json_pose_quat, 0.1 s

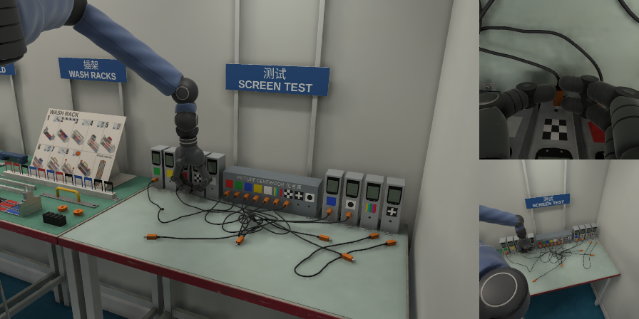R 644 -576 39, 10 -5 -99, 48 88 0, 4, tips 0 -15 159, 15 9 159, -15 13 160. Base. Camera -601 -589 543, 95 -12 -30, -12 -99 2
{"arm": {"position": [0.644, -0.576, 0.039], "rotation": [0.056, 0.245, 0.968, -0.013], "gripper": 0.004, "thumb": [0.000, -0.015, 0.159], "index": [0.015, 0.009, 0.159], "middle": [-0.015, 0.013, 0.160]}, "base": [0.000, 0.000, 0.000]}

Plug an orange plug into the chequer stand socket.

{"arm": {"position": [0.649, -0.579, 0.039], "rotation": [0.057, 0.245, 0.968, -0.013], "gripper": 0.000, "thumb": [0.000, 0.003, 0.146], "index": [0.015, -0.004, 0.151], "middle": [-0.015, -0.002, 0.151]}}
